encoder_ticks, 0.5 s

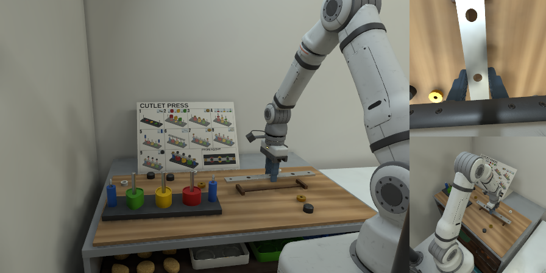R joints -4 29 117 0 34 -85, 525 35 62, 0 0 -100, 100 0 0, 32. Torso joints 511. Base. Camera -292 488 469, 93 -24 -29, -24 -97 3
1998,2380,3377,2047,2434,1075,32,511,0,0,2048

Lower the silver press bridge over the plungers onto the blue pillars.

1836,2312,3340,2049,2541,1253,21,511,0,0,2048
